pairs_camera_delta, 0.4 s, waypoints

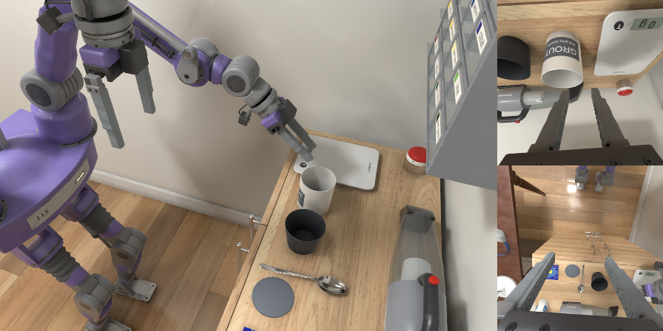R -179 -68 563, 0 71 70, 34 -66 67, 80. L 143 -36 856, 67 66 34, 30 -66 69, 35. Camera 1527, 0 -71 -70

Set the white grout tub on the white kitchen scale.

R: position x=+0 y=+0 z=+0 | L: position x=+42 y=+57 z=+39
